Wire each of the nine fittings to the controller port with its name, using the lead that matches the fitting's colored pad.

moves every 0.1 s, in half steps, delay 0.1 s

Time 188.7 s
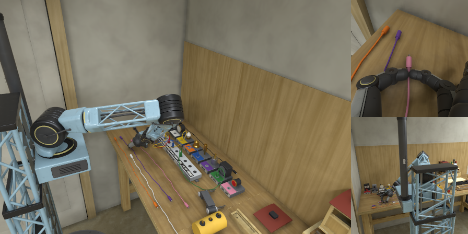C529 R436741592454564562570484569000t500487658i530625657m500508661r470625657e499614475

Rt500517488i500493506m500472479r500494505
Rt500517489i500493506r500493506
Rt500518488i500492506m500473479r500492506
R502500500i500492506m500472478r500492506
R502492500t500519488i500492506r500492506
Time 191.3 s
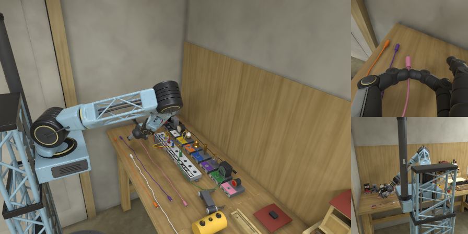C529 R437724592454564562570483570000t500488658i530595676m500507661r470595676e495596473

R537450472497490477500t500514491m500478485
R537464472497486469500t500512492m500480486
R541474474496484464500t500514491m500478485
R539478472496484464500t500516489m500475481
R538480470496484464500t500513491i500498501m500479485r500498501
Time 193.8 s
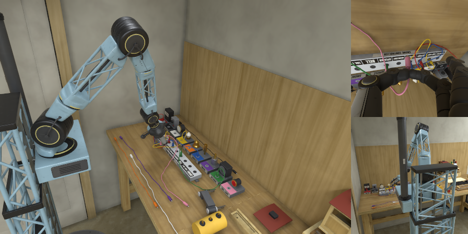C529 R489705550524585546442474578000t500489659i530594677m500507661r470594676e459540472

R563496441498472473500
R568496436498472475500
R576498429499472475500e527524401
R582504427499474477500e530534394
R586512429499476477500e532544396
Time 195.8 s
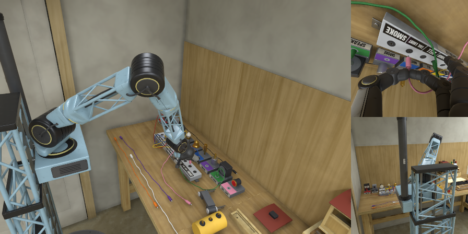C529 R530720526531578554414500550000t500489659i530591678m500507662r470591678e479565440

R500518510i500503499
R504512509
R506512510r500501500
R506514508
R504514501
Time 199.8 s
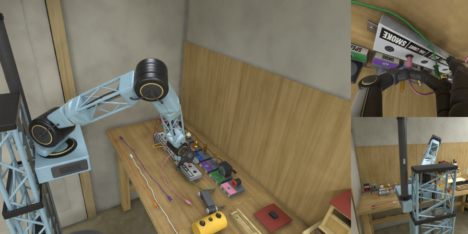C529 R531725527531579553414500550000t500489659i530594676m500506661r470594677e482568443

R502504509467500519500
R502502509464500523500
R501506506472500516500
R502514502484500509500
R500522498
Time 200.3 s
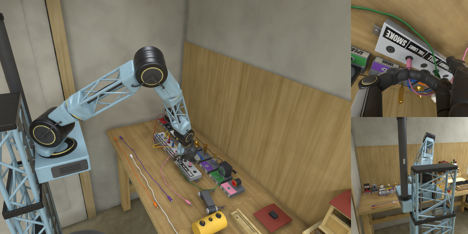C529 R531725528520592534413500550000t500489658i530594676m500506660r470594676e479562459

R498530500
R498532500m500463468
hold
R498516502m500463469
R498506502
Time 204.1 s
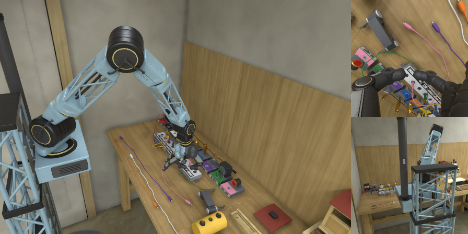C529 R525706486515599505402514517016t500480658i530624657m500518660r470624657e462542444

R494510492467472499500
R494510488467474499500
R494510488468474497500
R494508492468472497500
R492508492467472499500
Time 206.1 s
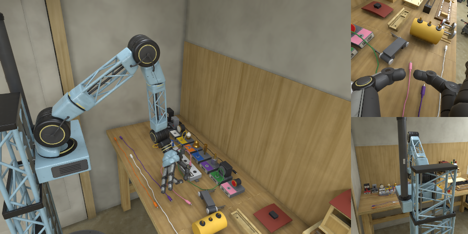C529 R520719474553565445438485423016t500480658i530624657m500518660r470624657e469559501

R495548493
R498532498
R498512500
hold
hold
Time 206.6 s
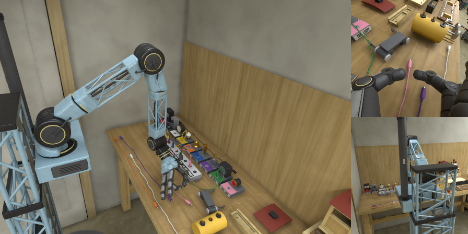C529 R519725473554563444439484422016t500480658i530624657m500518660r470624657e473566504

R500504498
R505518487500502500500e516518491
R510536476500506500500e527534488
R514548473500508500500
R512550474500508500500
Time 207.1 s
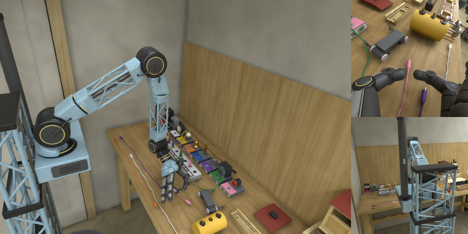C529 R521732469552563442436484425016t500480658i530624657m500518660r470624657e477572502

R508544483500506500500
R505540489
R501534494
R500524498
R500514500
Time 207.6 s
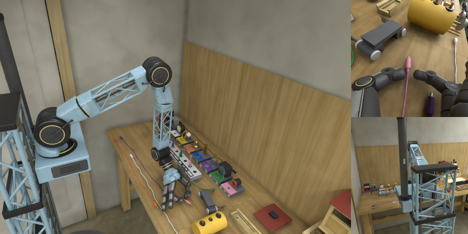C529 R522741467550563441434484427015t500480658i530624657m500518660r470625657e482581503

hold
hold
R498506500t500500501
Rt500504501m500497501
Rt500505501m500496501
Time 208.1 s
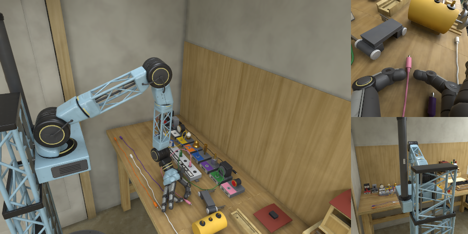C529 R522741467551563441434484426014t500481658i530624657m500518660r470625656e482581503

Rm500495500
Rt500504500m500495500
Rt500504500m500495500
Rt500504500m500495500
Rt500504500m500495500
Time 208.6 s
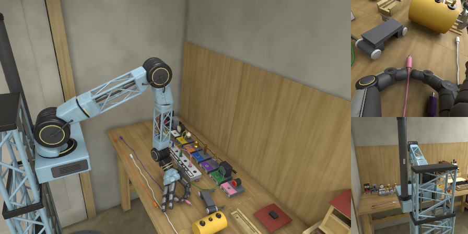C529 R522741467551563442434484426002t500486658i530624657m500511660r470626656e482581503

Rt500504500m500495500
Rt500504500m500495500
Rt500505496i500499502m500490494r500497503
Rt500515490i500497503m500476482r500494505
Rt500519487i500493506m500471477r500493506
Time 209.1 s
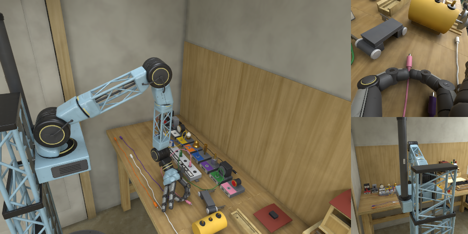C529 R522741467550563441434484426000t500488658i530624658m500507660r470625657e482582503

Rt500517489i500493506m500474480r500493506
Ri500492506r500493506
R500500500t500517488i500492506m500473479r500493506
R500494500t500518488i500492506m500472478r500493506
R502486498i500492505r500492506
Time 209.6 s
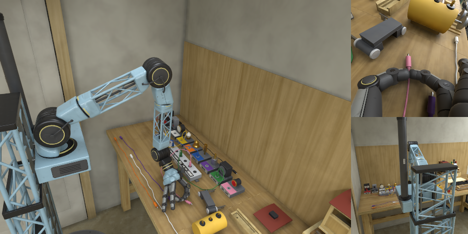C529 R522741467550564441434483427000t500489658i530612667m500507661r470622660e481581503

R502480498t500519487i500493505m500471477r500492506e497480487
R500472500i500494503m500470476r500492506e492472488
R498464500t500518488i500494504m500471478r500492505
R500448500t500515490i500493504m500476482r500492505
R500432500t500512492i500492504m500480486r500492505
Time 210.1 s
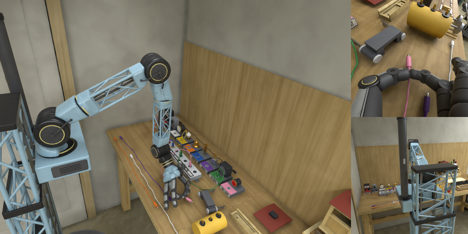C529 R522733467550563441434484426000t500489658i530602673m500507661r470609669e478573501

R500442498i500496502r500492505
R500470500i500497501r500492505
Rt500513491i500498501m500478484r500492504
Rt500512492m500480486
Ri500497501r500496502
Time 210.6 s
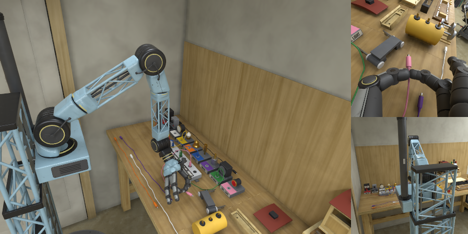C529 R522725467550563441434484426000t500489658i530596676m500507661r470597675e474566500

R502494500502500500500i500498500r500497501
R513476507506502499500
R523458509515504499500e478450462
R526458510525508498500e478442444
R525472508533512499500t500513491m500478484e480446434
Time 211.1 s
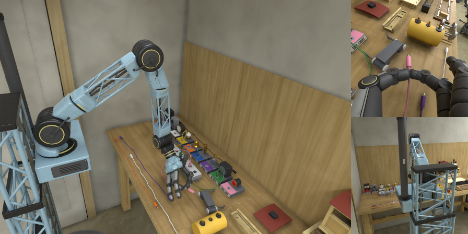C529 R525719468549568446432491427000t500489658i530594676m500507661r470594676e471558494

R524482510537514498500t500516489m500474481
R525482508537514498500t500518487m500471477
R523482507539512499500t500520485m500468474
R523484505539512499500t500522483m500465470
R523484505537514498500t500524481m500463466
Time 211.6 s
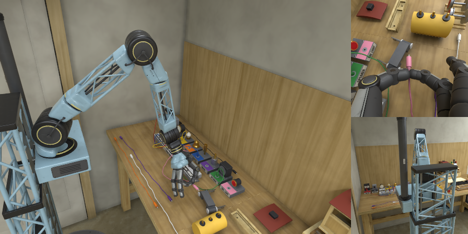C529 R531715471545582465424515437000t500489658i530594676m500507661r470594676e467548478

R525484506537516500500
R525486506537516500500
R526486504537516500500
R526488504537516500500
R526488504537516500500
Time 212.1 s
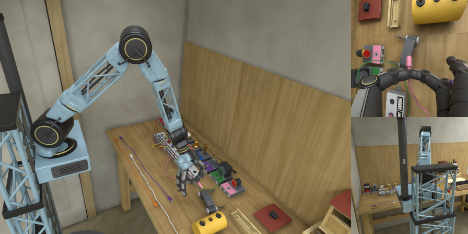C529 R538712473541590486416532457000t500490658i530594676m500507661r470594676e464544465

R528488504537518500500
R528488502536518502500
R530488505536520502500
R532490505534520504500
R530492503534520504500
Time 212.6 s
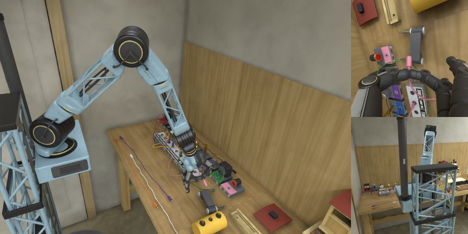C529 R545709474539592507410540483000t500490658i530594676m500507661r470594676e464544454

R534490506534520504500
R532492503534522506500
R536492504533522508500
R536494506531522507500
R536494502531522507500
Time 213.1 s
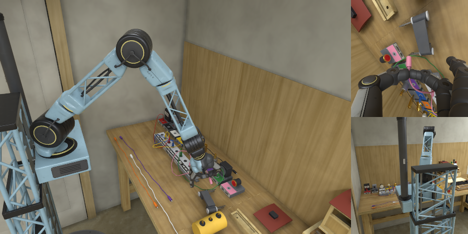C529 R553707477538589525407536512000t500490658i530594676m500507661r470594676e467546457

R538494503531522509500
R540498505530522511500
R541502507530524511500
R544504504530524511500
R546506504530524513500
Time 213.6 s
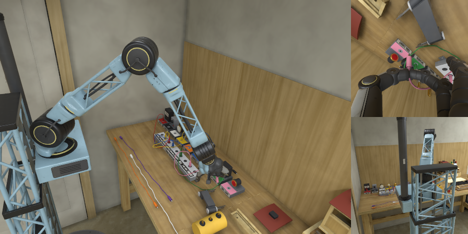C529 R563707478537584541410520539000t500490658i530594676m500507661r470594676e473553455

R549508511528522513500
R552516514528522513500
R556526515526520512500
R555538519517514508500
R550544524508506502500
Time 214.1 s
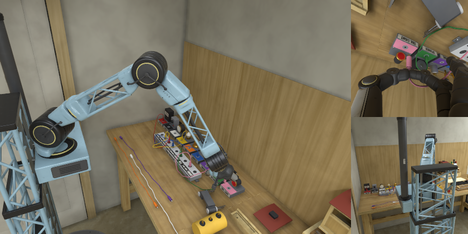C529 R577712481535578552418500557000t500490658i530594676m500507661r470594676e482566453

R538542523
R527536516
R514522509
Rt500521484i500498501m500466472r500498501
Rt500519487i500493503m500470477r500492503
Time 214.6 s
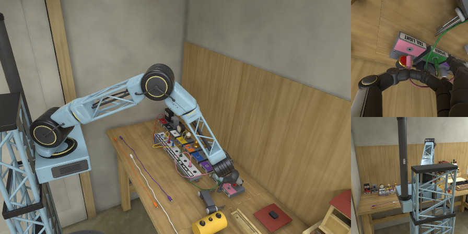C529 R583719485536577553418499557000t500490658i530594676m500507661r470594676e487575455

Rt500516489i500492503m500474481r500491503
Rt500513492i500495502m500479486r500495502
Ri500501500r500502499
Ri500504499r500505498
R498506500i500505498r500506498
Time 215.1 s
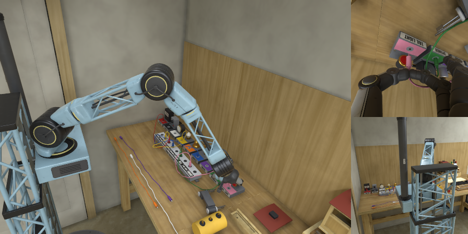C529 R583719485536577553418500557000t500489659i530590678m500507662r470589678e487575455

R496520499
R497526503i500503499r500503499
R501520506
R504514509
R506512510
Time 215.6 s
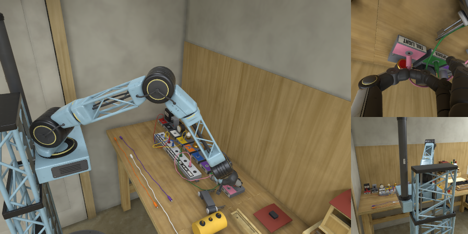C529 R583724486536577553418500557000t500489659i530594677m500507662r470594677e488578454

R505512505
R500512498
R495512493t500514490m500477483
Rt500516488m500474480r500501500
Rt500519487i500501500m500471477
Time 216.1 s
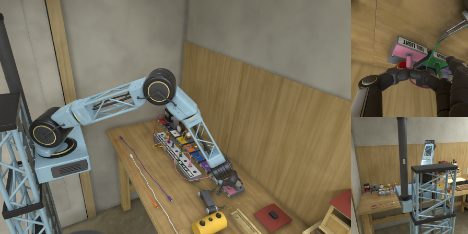C529 R583725486537577553418500557000t500489659i530594677m500507662r470594676e489579454

Rt500521484m500468473
Rt500523482m500465469
Rt500525480m500462465
Rm500462466
Ri500500499
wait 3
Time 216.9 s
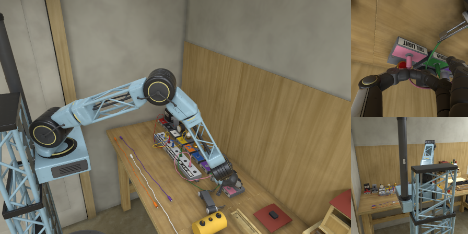C529 R583725486537577553418500557000t500490659i530595676m500507662r470595676e489579454

R498504502488500509500
R500504502473500518500i500499501
R501502506466500523500
R501504504466500523500
R500510500478502515500
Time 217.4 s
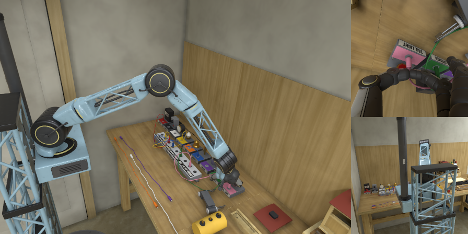C529 R583725486525589537418500557000t500490659i530594677m500507661r470595676e488579475

R500518500
R498526498
R498532500498500502500
R498530502t500524481
Rm500462467
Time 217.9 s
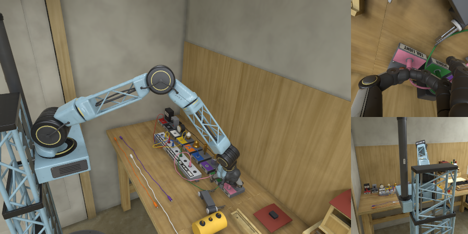C529 R583727486524592533418501558000t500490658i530594677m500508661r470595676e488581479

R499512504
R499502504
R499496504
R498492502m500462466
R498492500
